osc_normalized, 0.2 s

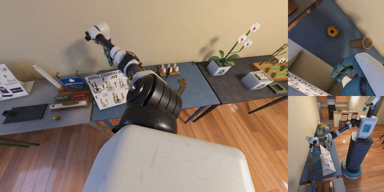R 384 -611 1044, -31 56 -77, 37 -67 -64, 36, tips 15 21 125, 24 72 125, 6 72 125, -10 40 66, -21 39 60. Base. Head -77 57. Camera 7 -75 1547, 12 -52 -84, -98 -22 0

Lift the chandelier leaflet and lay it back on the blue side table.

[-0.043, 0.022, -0.038, 0.050, 0.021, -0.044, 0.32, 0.000, 0.015, 0.000, 0.000, -0.004, 0.000, 0.006, 0.000, 0.000, -0.006, 0.000, -0.003, -0.004, 0.001, -0.007, 0.000, 0.000, 0.000, 0.000, 0.000]
